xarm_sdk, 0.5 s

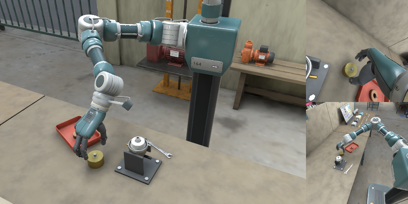R 612 -241 69, 1 1 -100, 95 -31 1, 67, tips 15 6 125, 24 87 125, 6 88 125, -10 40 66, -22 39 59. Camera 1126 169 686, -77 -30 -56, -37 93 1
arm.set_servo_cartesian([611.6, -240.9, 69.4, 179.7, -0.5, 72.0])
arm.set_gripper_position(590)
arm.move_thumb(14.7, 5.9, 124.5)
arm.move_index(24.1, 87.5, 125.4)
arm.move_middle(5.9, 87.6, 125.1)
arm.move_ring(-10.0, 40.2, 66.2)
arm.move_little(-21.6, 39.1, 59.4)

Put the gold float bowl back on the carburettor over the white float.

arm.set_servo_cartesian([613.5, -241.8, 26.2, 179.8, -0.5, 72.0])
arm.set_gripper_position(607)
arm.move_thumb(14.9, 5.8, 124.5)
arm.move_index(24.1, 89.0, 125.3)
arm.move_ring(-10.0, 40.2, 65.8)
arm.move_little(-21.4, 39.0, 59.5)
